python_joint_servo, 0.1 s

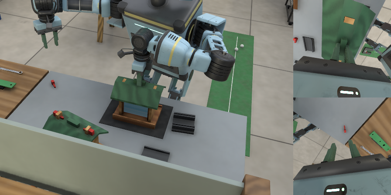R joints 114 60 -64 104 -83 115 -19, 464 -346 242, 0 1 -100, 91 -42 0, 40. L joints 126 33 -85 115 -76 96 8, 412 110 199, 0 1 -100, -97 -26 0, 15. Torso joints 429. Base. Camera 1330 632 1022, -67 -35 -65, -51 86 6
right.servo_j([1.987, 1.039, -1.111, 1.810, -1.450, 2.003, -0.337])
right.gripper.move(0.040)
left.servo_j([2.205, 0.572, -1.490, 2.000, -1.328, 1.682, 0.138])
left.gripper.move(0.015)
torso.move(0.429)
base.move(0.000, 0.000, 0.000)

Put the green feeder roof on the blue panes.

left.servo_j([2.195, 0.575, -1.495, 2.007, -1.340, 1.674, 0.140])
left.gripper.move(0.000)
